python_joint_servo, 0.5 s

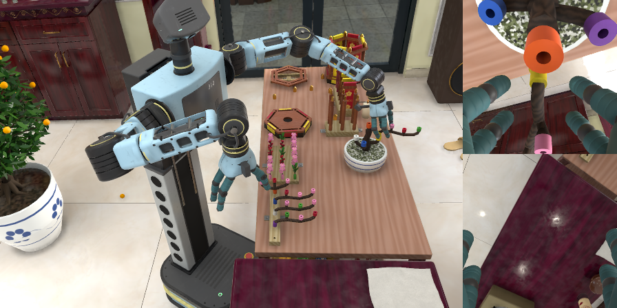R joints 131 56 -108 95 114 -105 -23, 455 -286 465, 0 0 -100, 47 88 0, 112, tips 19 -66 131, 19 66 131, -19 66 131, -19 -66 131. L joints 95 62 -117 68 98 -51 -78, 582 488 180, 32 3 -95, -13 99 -1, 50, tips 19 33 131, 19 -33 131, -19 -33 131, -19 33 131. Torso joints 762. Base. Camera 907 -858 1197, -49 59 -64, 82 57 -9
right.servo_j([2.288, 0.980, -1.882, 1.661, 1.987, -1.827, -0.403])
right.gripper.move(0.112)
right.move_thumb(0.019, -0.066, 0.131)
right.move_index(0.019, 0.066, 0.131)
right.move_middle(-0.019, 0.066, 0.131)
right.move_ring(-0.019, -0.066, 0.131)
left.servo_j([1.652, 1.085, -2.039, 1.178, 1.702, -0.898, -1.361])
left.gripper.move(0.050)
left.move_thumb(0.019, 0.033, 0.131)
left.move_index(0.019, -0.033, 0.131)
left.move_middle(-0.019, -0.033, 0.131)
left.move_ring(-0.019, 0.033, 0.131)
torso.move(0.762)
base.move(0.000, 0.000, 0.000)

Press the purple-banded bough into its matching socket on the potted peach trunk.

right.servo_j([2.286, 0.981, -1.883, 1.662, 1.986, -1.825, -0.404])
left.servo_j([1.862, 1.257, -2.028, 1.552, 1.520, -1.107, -1.079])
left.gripper.move(0.051)
left.move_thumb(0.019, 0.033, 0.130)
left.move_index(0.019, -0.034, 0.131)
